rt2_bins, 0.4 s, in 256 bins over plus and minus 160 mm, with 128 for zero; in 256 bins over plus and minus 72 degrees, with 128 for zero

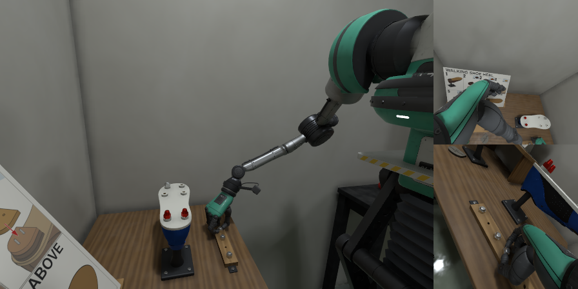R 345 -370 11, -1 0 -100, 87 50 0, 5, tips 18 32 105, 18 60 108, 7 43 72, -10 40 64, -21 39 57. L 498 30 646, -4 -73 -68, -93 -22 29, 96, tips 15 12 123, 21 -106 124, 4 -106 125, -13 -107 122, -28 -104 102. Base. Camera 514 262 494, -23 -94 -24, -97 23 2

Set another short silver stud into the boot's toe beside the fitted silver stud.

0 128 128 155 128 128 128 252 128 128 128 128 127 127 128 128 124 128 128 125 128 128 126 128 128 128 128 128 128 0 128 128 128 128 128 128 128 128 128 128 128 128 128 128 128 128 128 128
